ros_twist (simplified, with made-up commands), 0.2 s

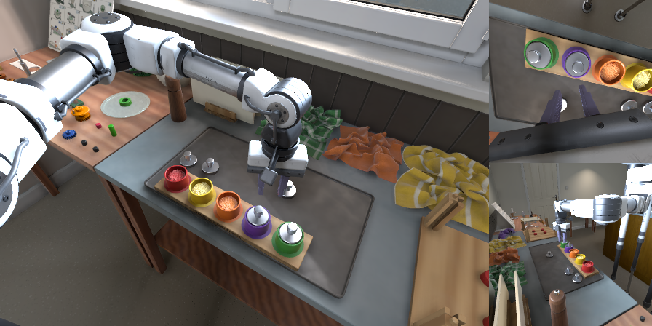R 603 -241 112, 0 1 -100, -42 91 1, 33. Base. Camera 247 -352 568, 62 32 -72, 49 -87 4

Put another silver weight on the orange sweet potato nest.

twist: {linear: {x: 0.188, y: -0.028, z: -0.060}, angular: {x: 0.00, y: 0.00, z: 0.00}}
gripper: {position: 0.033}
cmd_vel: {linear: {x: 0.000, y: 0.000}, angular: {z: 0.00}}
